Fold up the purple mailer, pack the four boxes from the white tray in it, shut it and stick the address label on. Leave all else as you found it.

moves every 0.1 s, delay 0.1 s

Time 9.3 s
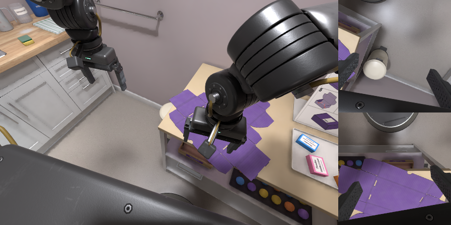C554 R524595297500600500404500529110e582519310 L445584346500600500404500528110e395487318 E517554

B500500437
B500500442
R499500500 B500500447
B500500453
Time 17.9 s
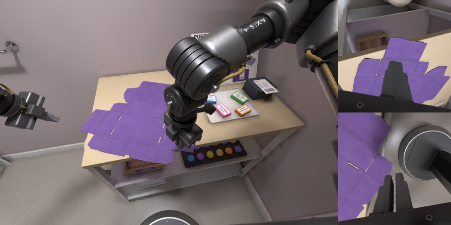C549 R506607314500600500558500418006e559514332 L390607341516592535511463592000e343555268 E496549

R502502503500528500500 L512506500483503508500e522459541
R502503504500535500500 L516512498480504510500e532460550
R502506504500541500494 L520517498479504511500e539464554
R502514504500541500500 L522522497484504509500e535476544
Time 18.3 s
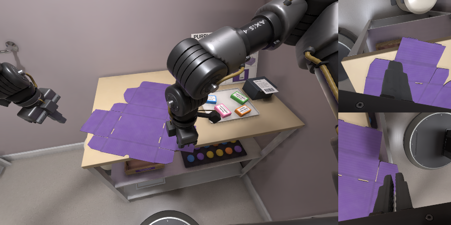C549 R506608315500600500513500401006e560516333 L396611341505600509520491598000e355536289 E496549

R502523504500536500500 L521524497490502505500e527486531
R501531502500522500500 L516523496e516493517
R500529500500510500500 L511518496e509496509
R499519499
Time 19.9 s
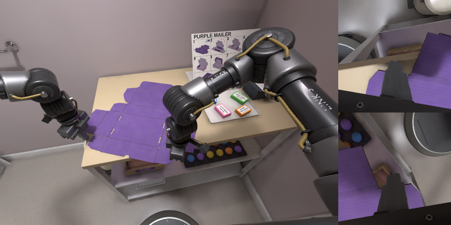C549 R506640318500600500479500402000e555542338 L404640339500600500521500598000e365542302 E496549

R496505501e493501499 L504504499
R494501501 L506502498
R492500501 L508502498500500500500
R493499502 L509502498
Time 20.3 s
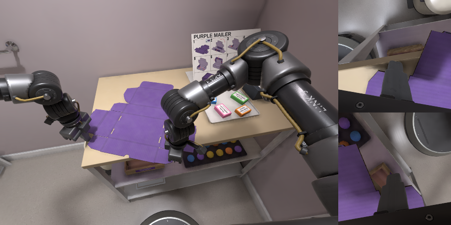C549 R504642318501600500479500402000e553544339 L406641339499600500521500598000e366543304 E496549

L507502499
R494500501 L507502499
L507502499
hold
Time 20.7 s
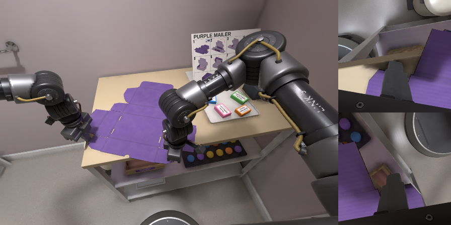C549 R504642318502600500479500402000e552544339 L406641339498600500520500598000e366543304 E496549

R494499501
hold
R494499501500500502500 L507502499498500498500
R494498501494500504500 L507501499492500499500
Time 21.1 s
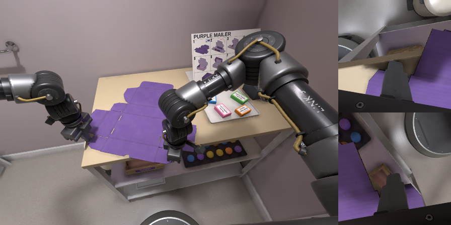C549 R504642318502600499479500402000e552544339 L406641339498600500520500598000e366543304 E496549

R494498501486500505500 L507500499485500500500
R496497502481500506500 L506499499481501502500e532496526
R499498502479500506500 L504499500479500503500e539494529
R499496501479500506500 L503498500479500503500e546494530
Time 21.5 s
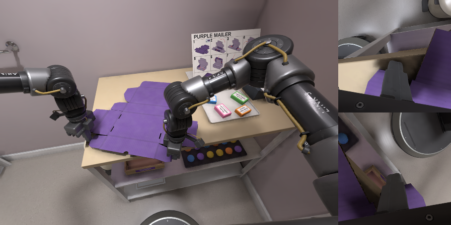C549 R503642318497598482480482404000e557546339 L407640338495598482520519596000e373543310 E496549

R499496500480500505500 L502496500480500503500
R498493500486500504500 L502494500487500502500
R498490501 L502492500494500501500e517493508
R497486500499501502500 L502488499498499499500e505487501
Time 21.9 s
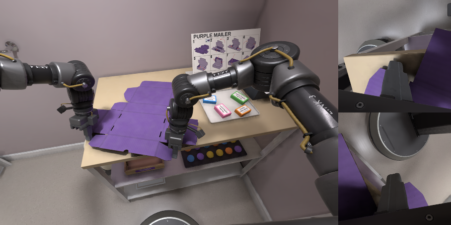C549 R502640318492591460481459411000e563550339 L407639338492591461519540590000e388542319 E496549

R495482500501502504500 L504485498499498496500e498485497
R492480500504504507500 L508482497500496492500e487486491
R488479502506505511500 L513481497502495488500
R482481503510506513500 L518482496504494484500
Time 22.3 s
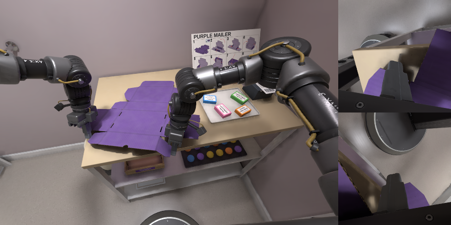C549 R500633319485592463481461410000e567547339 L409633338499592460518540590000e388537319 E496549

R477484504514506514500 L522485494507494481500
R474490504516505513500 L525491494510495481500
R473496505517503511500 L526495494512496483500
R471500506517502506500e479498502 L528500495513498487500
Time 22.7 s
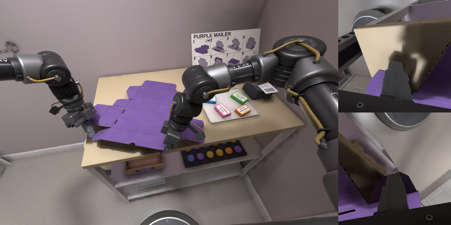C549 R491628321466593485480477405000e573546338 L419628336525593472520523595000e371537308 E496549

R473503506516501501500e464492502 L527503495514499493500
R474506505514500495500 L526507495515500499500
R476510505512500490500 L525510495515500504500
R471513506507500489500 L529513494511501507500
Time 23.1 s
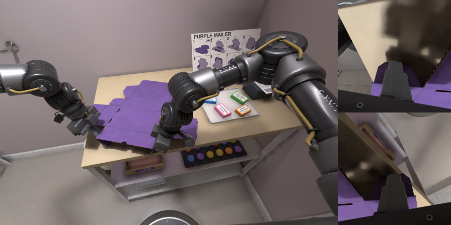C549 R484630322470595500480494402000e562544339 L426630334528595488519506598000e366539303 E496549

R462514507503500490500 L538516493506502508500
R502499500500500501500 L502501500500500500514
L506502498500501500505
hold
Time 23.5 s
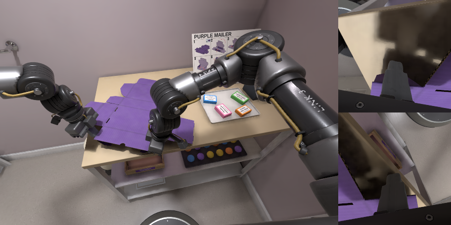C549 R485633323477597504479499402000e551543338 L425631334526596493518502598005e365539301 E496549

hold
hold
hold
hold
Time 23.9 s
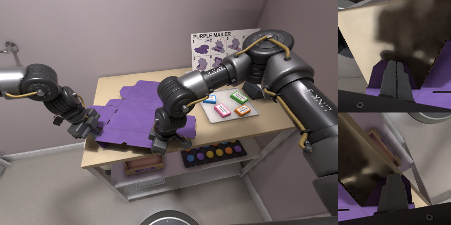C549 R485632322476597504480499402000e555543339 L425631334525597494518502598000e365539302 E496549

hold
hold
hold
hold
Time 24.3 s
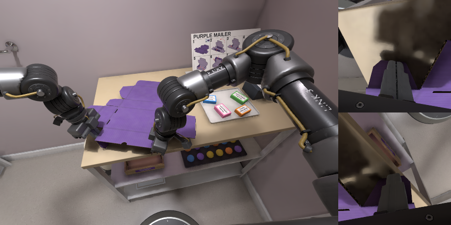C549 R484632322476597504480499402000e554543339 L425631334524597494518502598000e365539302 E496549

L500500499
hold
R501500500499500499500
R501500499499497492500 L500500500501499508500
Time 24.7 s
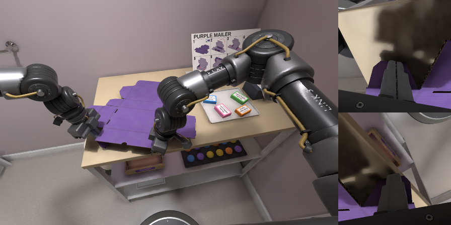C549 R484632322476597504480499402000e554543339 L425631334524597494518502598000e365539302 E496549

R502499499498494483500 L498499500504497517500
R501497500498494483500 L498497500504497517500
R499494501 L500495500
R500495502500498497500 L504495500501499502500
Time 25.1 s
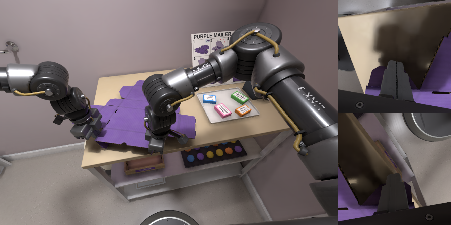C549 R486632322494600501486500401000e544538337 L424631334507600498514501599000e371536307 E496549

R502496503500498500500 L507496499500499500500
R507498507500496500500 L511498498500497500500
R511499512500494500500 L515499498500495500500
R515500515500492500500e517494502 L519500499500493500500
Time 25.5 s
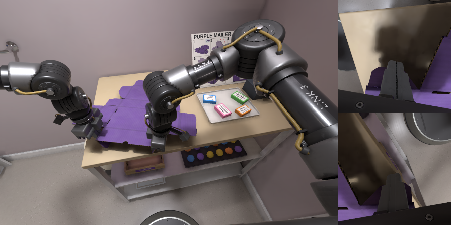C549 R489631325494600501490500400000e547537337 L426630334507600499509500600000e373535309 E496549

R517499517499491500500 L521499499500492500500
R517499516499492500500 L522499499500493500500
R516499516500492500500 L521499498500493500500
R512501513500494500500 L517501499500495500500
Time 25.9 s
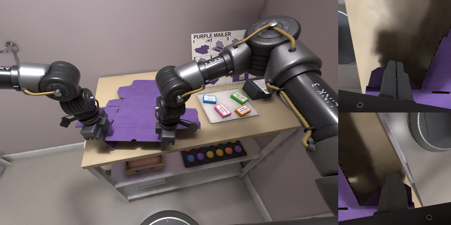C549 R496631331494600499501499400000e555536338 L433630333507600500499500600000e377536312 E496549

R508503509500495500500 L512504499499496500500
R508504505500497499500 L502504500499498501500
R512503502500499497500 L492503500499499503500
R520500501500500495500 L480500500500500505500e498494497
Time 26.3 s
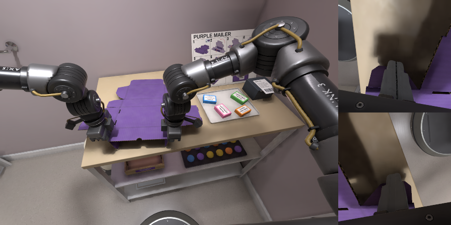C549 R499632333494600499505499400000e558537338 L435631333507600500495501600000e379537313 E496549

R528498501500500494500 L472498499500500505500
R533493502 L473486499500500501500
R535490502 L478473498500500495500
R532490510e530488496 L492464500500500491500
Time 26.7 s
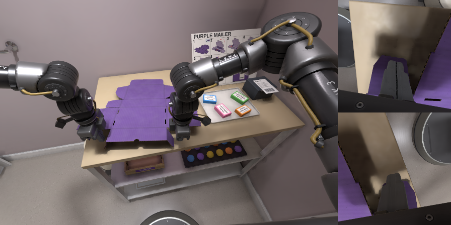C549 R510631334500600499505499400000e562535338 L426628332503600499495501600000e376534310 E496549

R527492519 L507462500500500490500
R517496518 L525471505500500490500
R509499510 L536481510501500490500
L530492510500500493500e509498508
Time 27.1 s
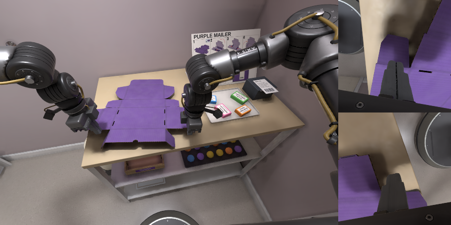C549 R519628340500600499505499400000e572531337 L430616334516599500495501600000e368529304 E496549

L515497504500500496500e506498504
hold
hold
hold
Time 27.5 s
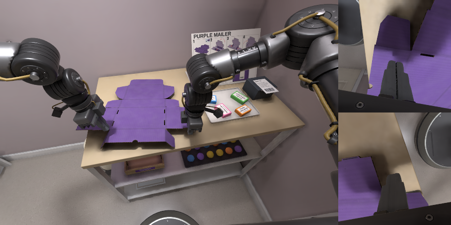C549 R519628340500600499505499400000e573531336 L436614335521598500495501600000e371528305 E496549

L512502502
L525503503500501499500
L539505504500502498500
L544506504500502498500
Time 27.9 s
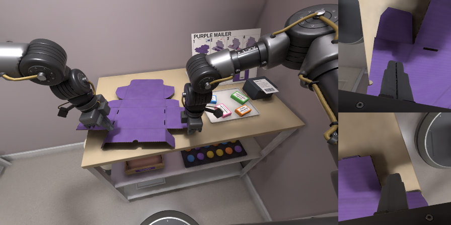C549 R519628340500600499505499400000e573531336 L444615336522597500496501600000e376529310 E496549

L543511504500502498500
L536516503
L522519502e519512514
L510520500e509512508
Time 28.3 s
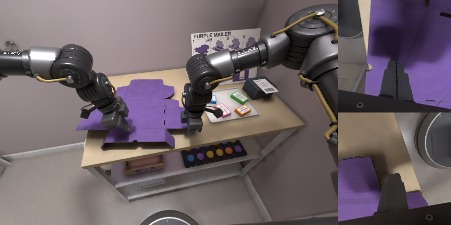C549 R519628340500600499505499400000e573531336 L457621337524597499498501600000e386533317 E496549

L502517500e501509503
L500513499
L500510500
L500508500
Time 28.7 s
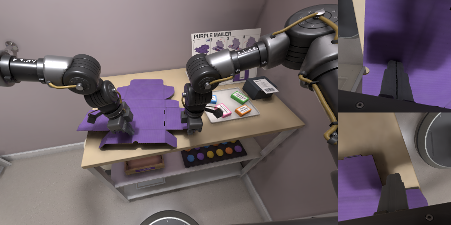C549 R519628340500600499505499400000e573531336 L458626337524597500498501600000e388536319 E496549

L500506500
hold
hold
R500500500
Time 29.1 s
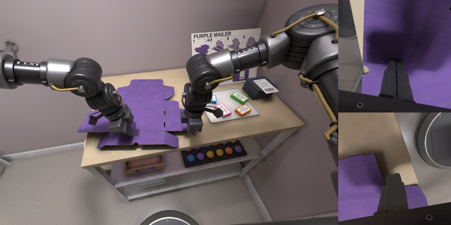C549 R519628340500600499505499400000e573531336 L458628337524597500498501600000e388538319 E496549

hold
L500502500
R498500499 L500507500
R497500497500501500500 L500512500
R496500497 L500515500
R496501497 L500516499
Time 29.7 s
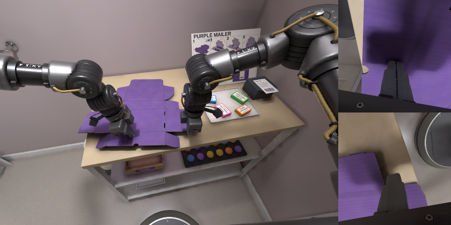C549 R518628339500600499504499400000e572531336 L458631338524597500498501600000e388540319 E496549

R497501497500501500500 L500517500
R497501497 L500516500
R497500497 L500515500
R497500497500501500500 L500512499
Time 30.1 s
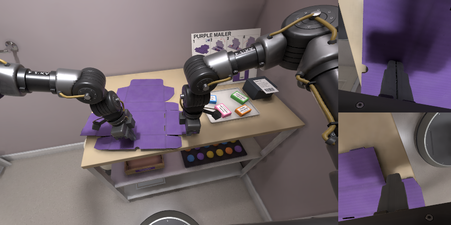C549 R517629338500600499503499400000e571531337 L458636338524597500498501600000e388544320 E496549

R498500497 L500510499
R498500498 L500506500
R498500498 L500507500
R498501499
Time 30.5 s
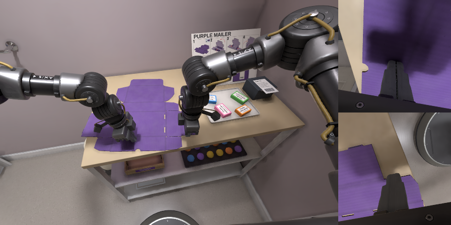C549 R516629337500600499503499400000e570532337 L458639338524597500498500600000e388546320 E496549

hold
hold
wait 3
R500500502
hold
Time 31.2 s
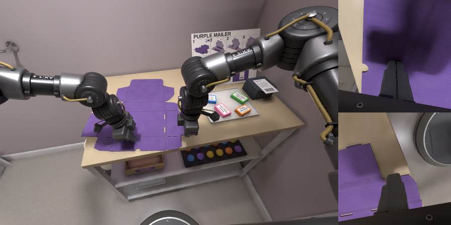C549 R516629337500600499503499400000e570532337 L458639338524597500498500600000e388547321 E496549

hold
hold
R499515500
R499528499
R499533498
